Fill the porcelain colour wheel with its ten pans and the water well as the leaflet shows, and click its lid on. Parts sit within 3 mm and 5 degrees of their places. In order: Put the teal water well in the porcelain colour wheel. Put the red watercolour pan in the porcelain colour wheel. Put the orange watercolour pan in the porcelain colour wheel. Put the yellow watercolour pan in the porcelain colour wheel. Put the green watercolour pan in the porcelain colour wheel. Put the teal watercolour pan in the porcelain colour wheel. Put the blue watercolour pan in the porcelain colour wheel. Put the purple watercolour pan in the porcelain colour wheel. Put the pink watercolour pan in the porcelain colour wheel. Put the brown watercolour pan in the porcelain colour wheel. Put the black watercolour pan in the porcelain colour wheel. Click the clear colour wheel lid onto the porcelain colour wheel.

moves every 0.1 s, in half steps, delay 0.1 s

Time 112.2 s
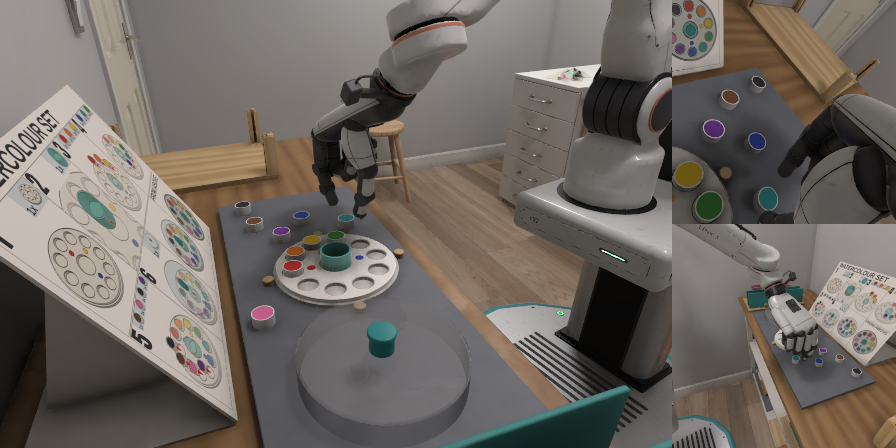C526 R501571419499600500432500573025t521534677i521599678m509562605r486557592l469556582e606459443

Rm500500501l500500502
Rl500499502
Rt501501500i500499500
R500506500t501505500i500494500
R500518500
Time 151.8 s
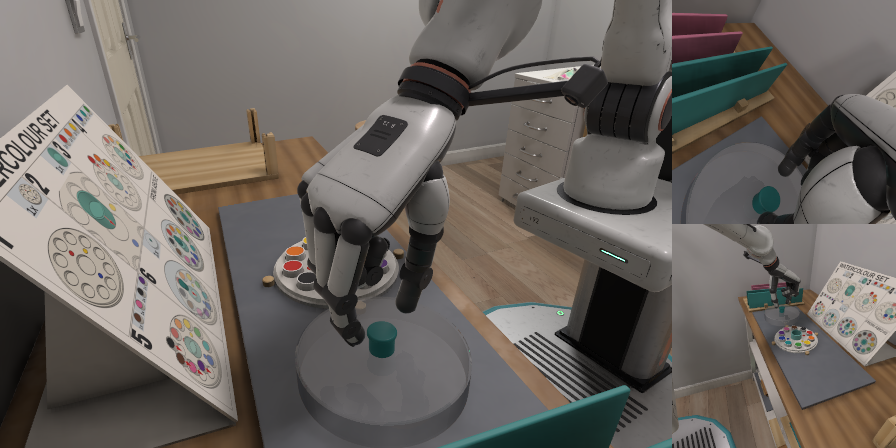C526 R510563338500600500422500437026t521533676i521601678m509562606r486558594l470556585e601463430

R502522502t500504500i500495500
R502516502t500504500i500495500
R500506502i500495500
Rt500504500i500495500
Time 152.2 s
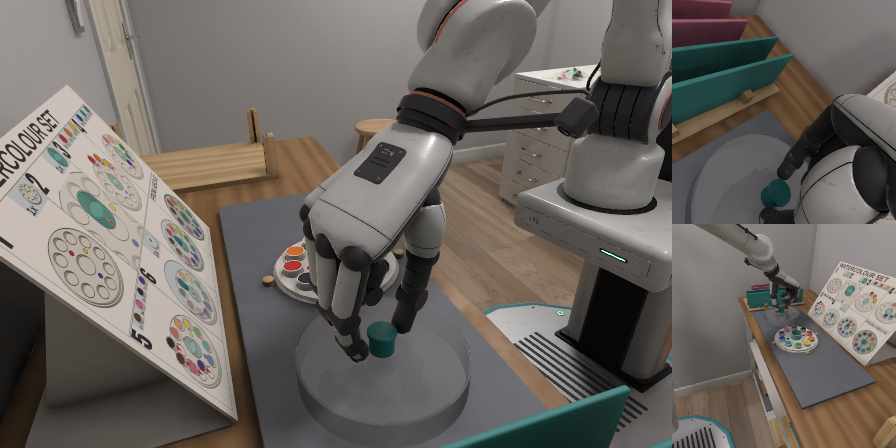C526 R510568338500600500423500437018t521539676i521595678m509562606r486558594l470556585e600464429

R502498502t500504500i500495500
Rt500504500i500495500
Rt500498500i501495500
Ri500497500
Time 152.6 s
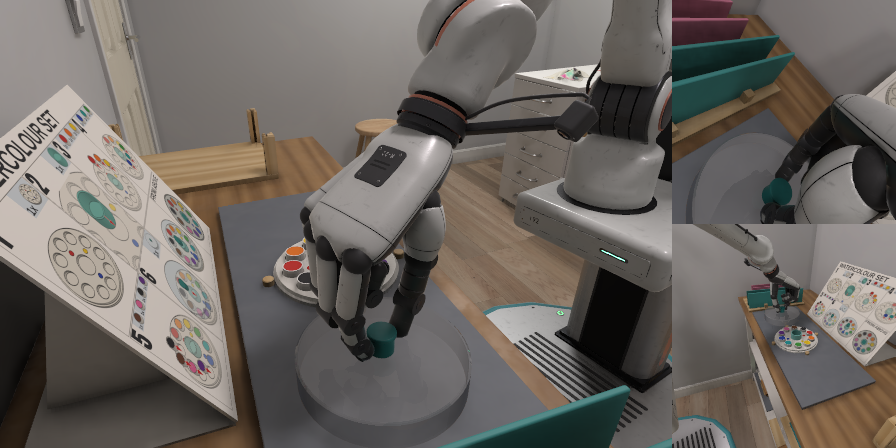C526 R510569338500600500422500437012t521542677i522590678m509562606r486558594l470556585e600464429

Rt500505499i500495499m500500499r500500499l500500499
R502496504t501511498i501492497m500500496r500500496l500500496
R500480504t501514497i502488496m500499495l501501496
R497462510m500500495r500500496l501501496
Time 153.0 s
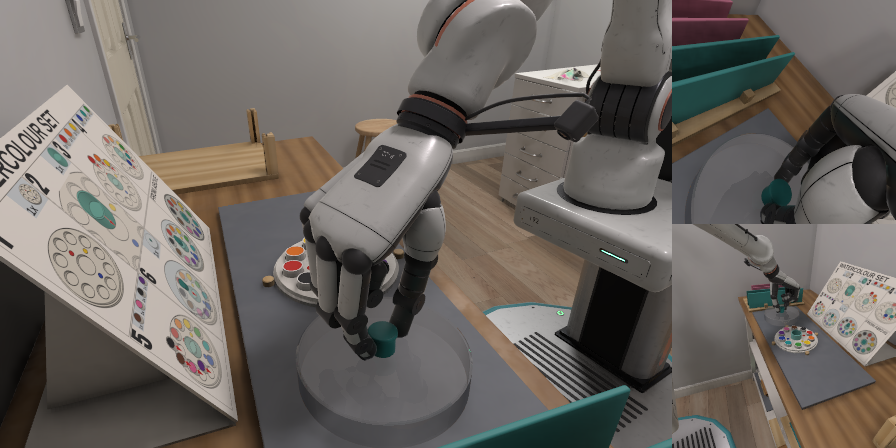C526 R510569338500600500422500437010t521543676i522587678m509562604r486558592l469556583e600464429

R491446533500502500500t501512497m500500495r500500496l501501496
R484442561500506500500m500500496r500501496
R478450584500510500500m500500496r500501496l501501497
R474464596500512498500m500500496r500501496l500501497
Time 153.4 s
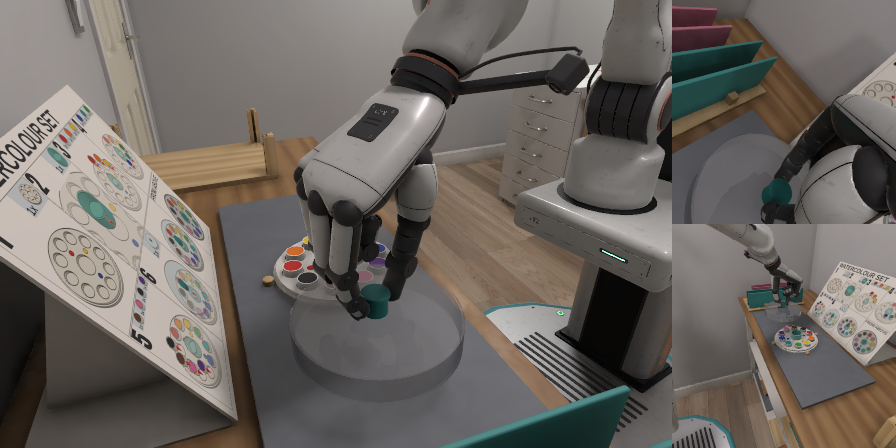C526 R509561343499600500422500438009t522544676i522586678m509562598r486558587l470557578e604461434

R472480604500514498500m500500496r500501496l500501497
R472494606502514500500m500500496r500501496l500501497
R471506608502512500500m500500496
R474516600502512500500m500501497r499502498l500501498
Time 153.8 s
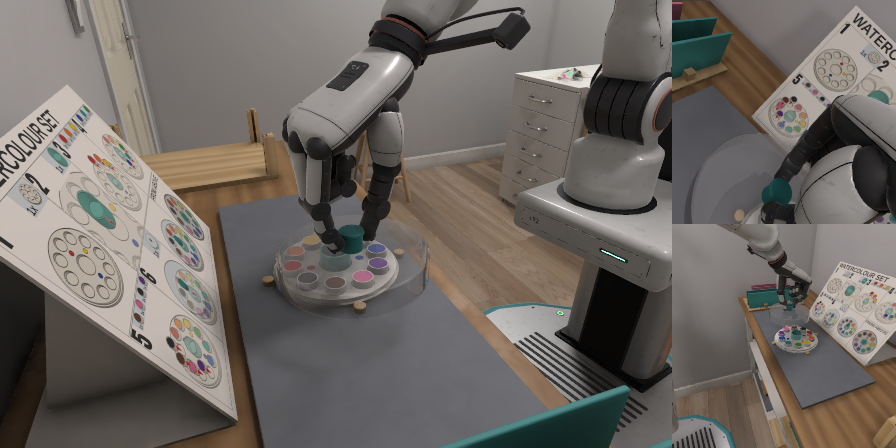C526 R502554366500600499415499447009t522544676i522586678m510562593r486559582l469558574e609458443

R477528586502512500500
R483538567502508498500
R490536537m500501499r500501499
R497526514502502500500
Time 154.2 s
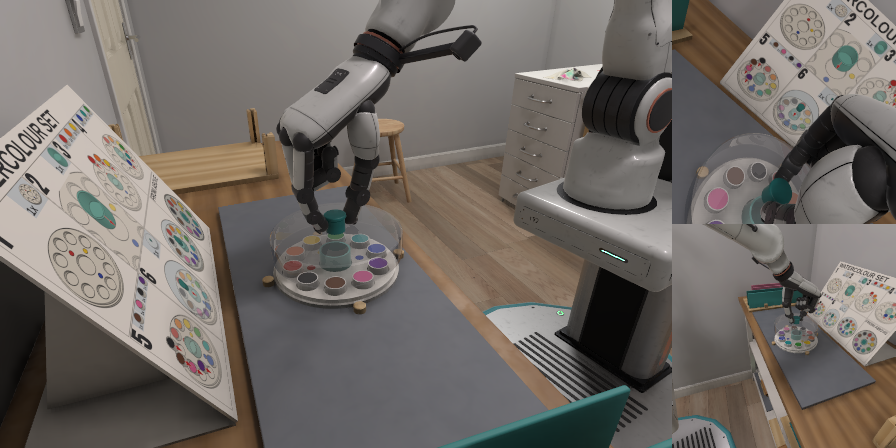C526 R498560384500600499412500453009t522544676i522586678m510563590r486561580l469559572e610458447

R502512502
hold
R502498502502500502500
hold
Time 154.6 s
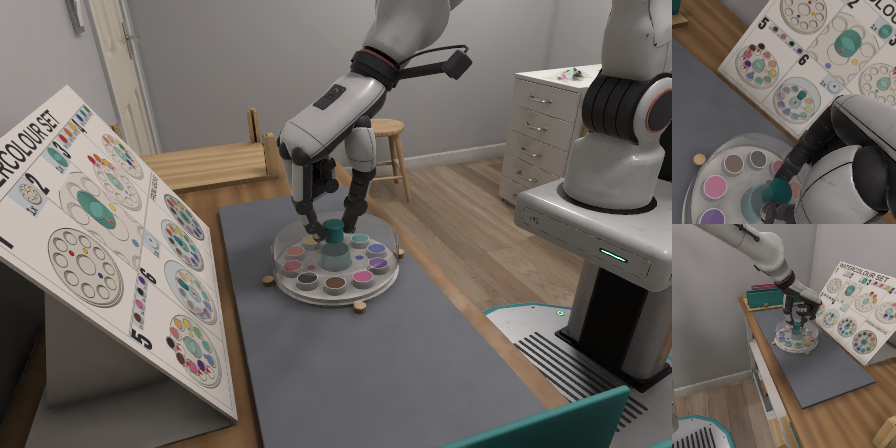C526 R497564386500600500411500454009t522544676i522586678m510564589r486561579l469559572e608458446

hold
R500502500
R502510502
R502514502
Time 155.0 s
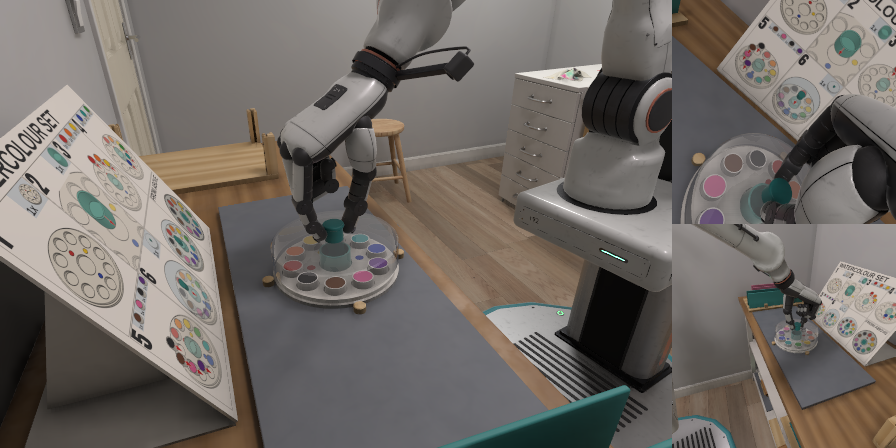C526 R497564386500600500411500454009t522544676i522586678m510564589r486561579l469559572e608458446

R502514502
R502508502
hold
hold
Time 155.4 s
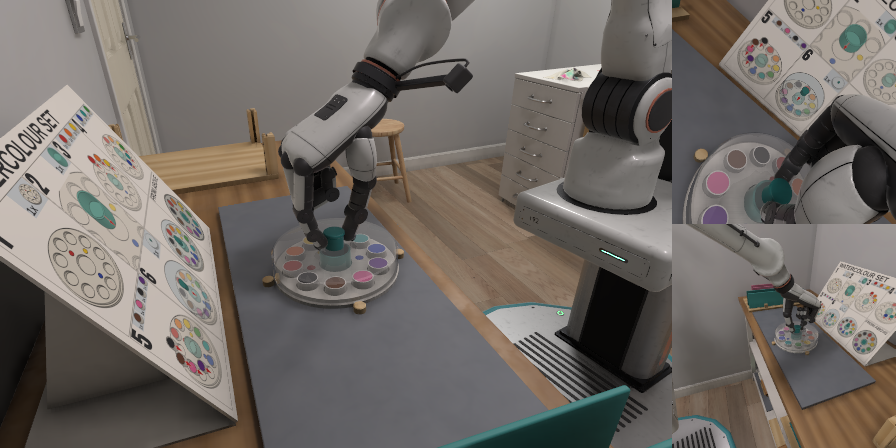C526 R497567386500600500411500454010t522544676i522586678m510564589r486561579l469559572e607458446

hold
R502508500t501518495i503483494l500500501
R502516500t501521494i503479493
R502522502t501522493
R502526502l501500500
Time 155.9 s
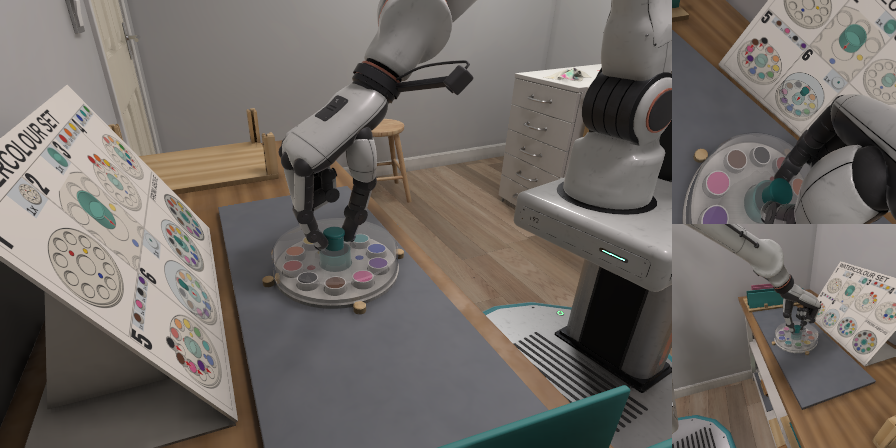C526 R497568386499600500411499454009t521544676i522585677m510564589r486561579l468559572e607458446

Rt502522493
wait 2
R502514502t502520494i503482494
R502502502t502519495i503484495
R502496502t501518495i502485495
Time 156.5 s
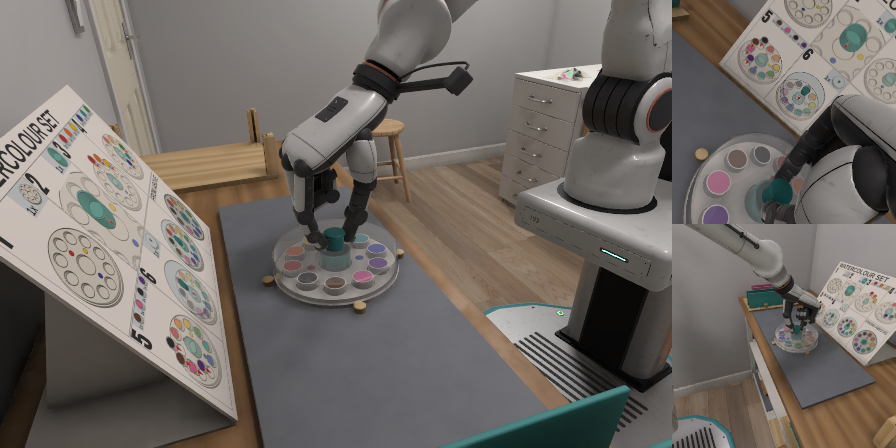C526 R497568386499600500411499454009t521544676i522585677m510564589r486561579l469559572e607458445

R502494500t501517496
Rt501516496i502486496
R500494502
hold
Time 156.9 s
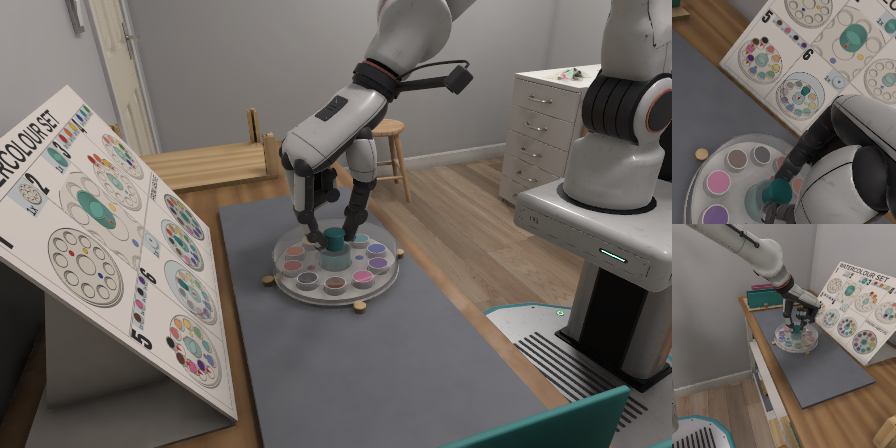C526 R497568386500600500411500454009t521544676i522586678m510564589r486561579l469559572e607458446

Rt501515496
Rt501511497i502489497
R500498500t500504499i500496499
R500500500t500499500i500501500
R502500502i500502500
R502500502t500499500i500502500
Rt500499500i499503500
Rt500495500i499506500m500499502r500499502l500499502
Rt500489500i499512500m500500503r500500505l500500504
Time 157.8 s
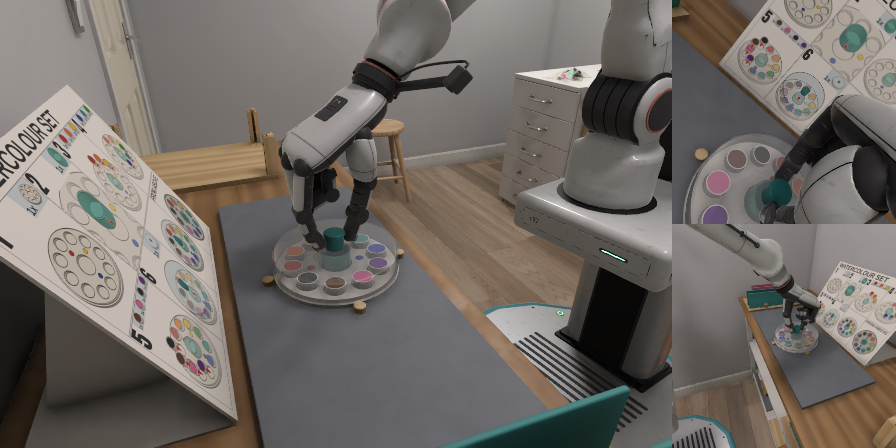C526 R497568386500600500411500454014t521541677i522589678m510564589r486561579l469559572e607458446

Rt500486500i500515500m499498510r500498505l501497507
Rt500484500i500517500m499499506r500495506l501499504
Rt500483500i500517500m499500509r500497506l501498506
R502492502t500488500i500512500m500500508r500498505l501499506
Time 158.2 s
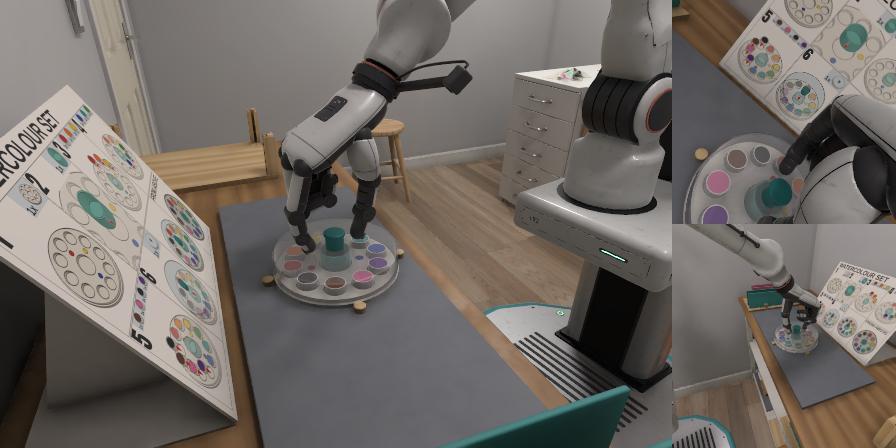C526 R497568386500600500411500454036t521526677i521606678m509562597r486558586l469557579e607458446

R502480502l501498504
R502458502r500500503l500500502
R506440503i500501500l500500501
R513420507r500501502
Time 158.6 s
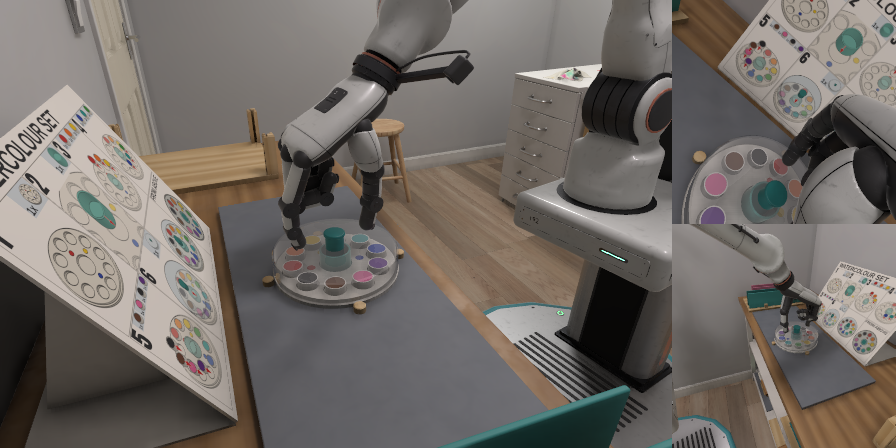C526 R497564386500600500411500454054t521514677i521618678m509562605r486556591l470555584e609458446

R523414512
R530414517
R534422519
R530444517
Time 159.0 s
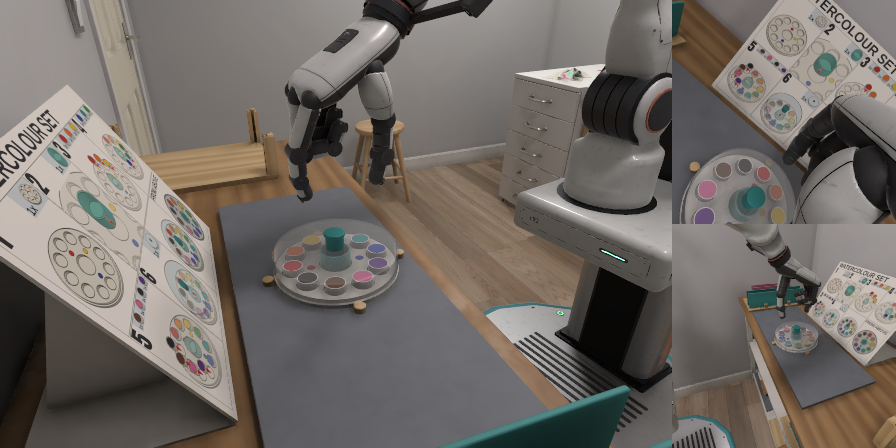C526 R501546388499600500411499454054t521514677i521618678m509562605r486557593l469556585e619456451

R523464512
R513484507
hold
hold
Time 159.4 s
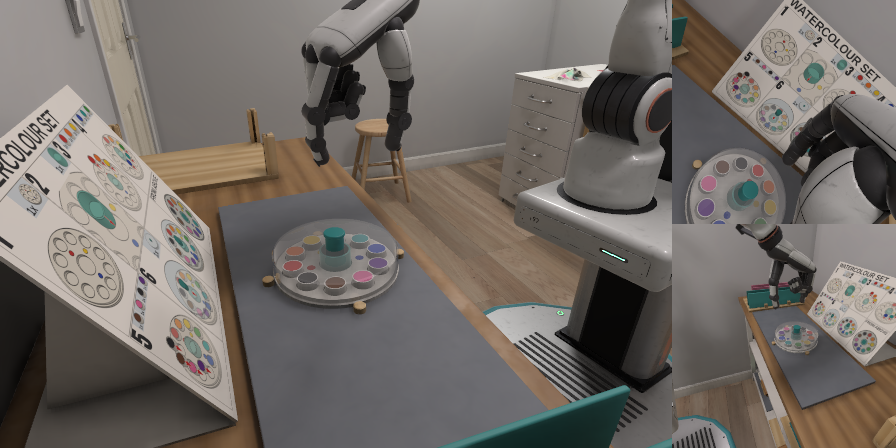C526 R506538391499600500411499454054t521514677i521618678m509562605r486557593l469556585e625456454

hold
hold
hold
hold
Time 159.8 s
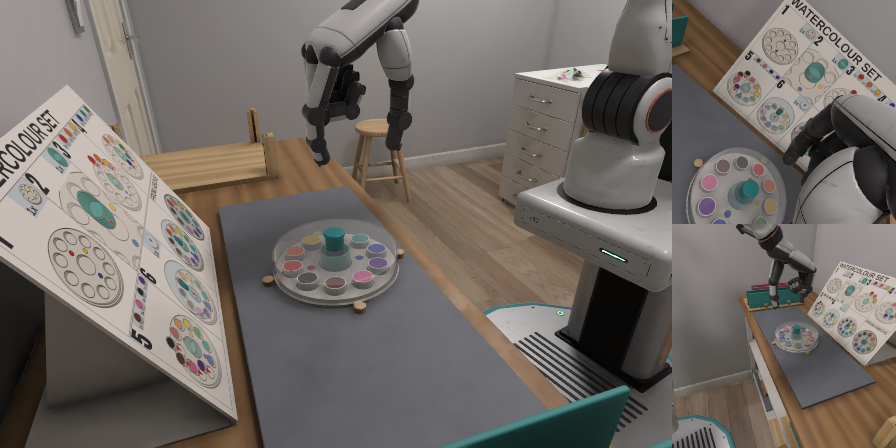C526 R506538391500600500411500454054t521514677i521618678m509562605r486557593l469556585e625456454

hold
hold
hold
hold
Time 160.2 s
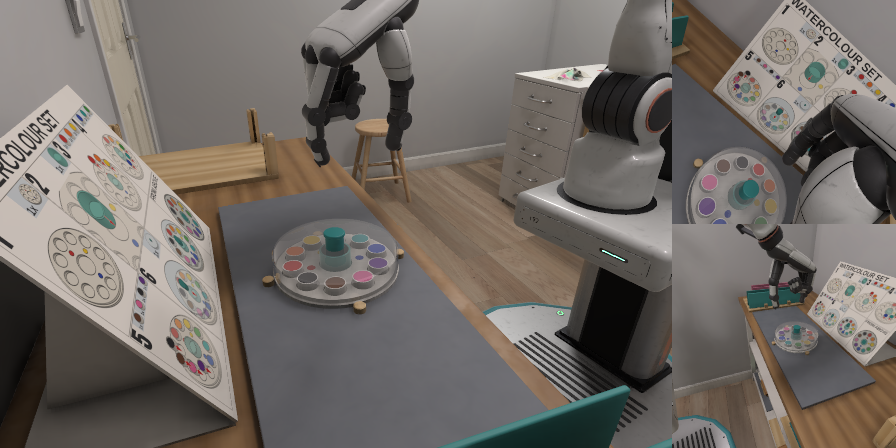C526 R506538391500600500411500454054t521514677i521618678m509562605r486557593l469556585e625456454

hold
hold
hold
hold
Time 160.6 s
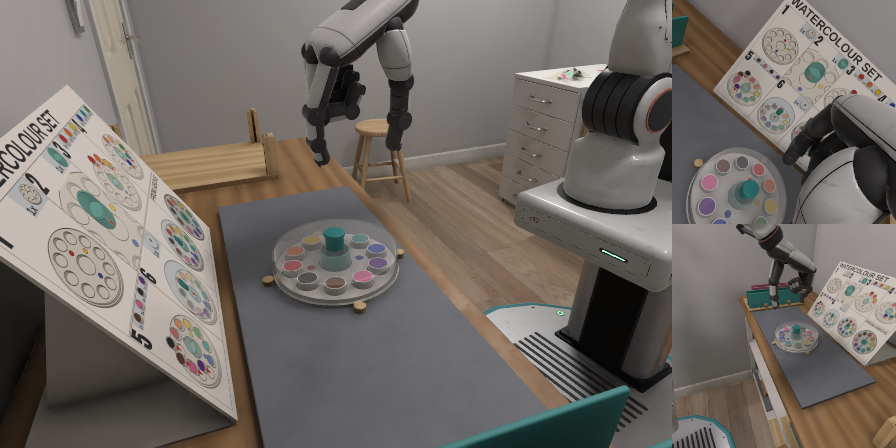C526 R506538391500600500411500454054t521514677i521618678m509562605r486557593l469556585e625456454

done
